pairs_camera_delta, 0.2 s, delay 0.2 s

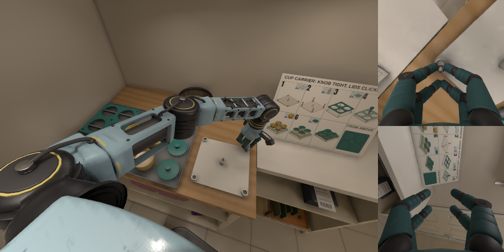R 538 188 341, 44 -52 73, 9 -78 -62, 36, tips 19 -26 131, 19 26 131, -19 26 131, -19 -26 131. L 258 82 662, 0 66 75, -88 36 -31, 9, tips 19 12 130, 19 -13 131, -19 -5 130, -19 5 130. Base. Head 32 49. Camera 1010, 0 -66 -75

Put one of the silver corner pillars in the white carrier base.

R: position x=+0 y=+0 z=+0 grip=-1 thumb thumb_x=+0 thumb_y=+0 thumb_z=+0 index index_x=+0 index_y=+0 index_z=+0 middle middle_x=+0 middle_y=+0 middle_z=+0 ring ring_x=+0 ring_y=+0 ring_z=+0 | L: position x=+0 y=+1 z=+2 grip=+13 thumb thumb_x=+0 thumb_y=+9 thumb_z=+0 index index_x=+0 index_y=-9 index_z=+0 middle middle_x=+0 middle_y=-10 middle_z=+0 ring ring_x=+0 ring_y=+11 ring_z=+0 | base forward=+0 left=+0 turn_left=+0.0
